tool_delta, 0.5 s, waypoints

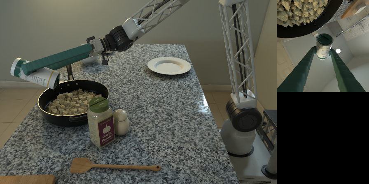R -438 402 849, -87 18 -45, 27 -60 -76, 75. Camera 608, 0 51 86, 100 0 0

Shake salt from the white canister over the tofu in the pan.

R476463498500499500485
